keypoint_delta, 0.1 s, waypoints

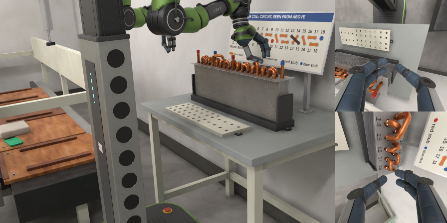R 351 233 1388, 60 79 10, 65 -55 52, 17, tips 0 -17 145, 12 17 147, -12 17 147. L -7 238 1849, 15 95 -27, -44 31 84, 18, tips 0 18 145, 12 -17 146, -12 -17 146. Base. Camera 522, -2 29 96, 100 7 0

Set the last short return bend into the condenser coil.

R424484454514492511515480515t500500500i500499500m500499500 L499500500503498495499501503t500499500i500500500m500500500 B500500500
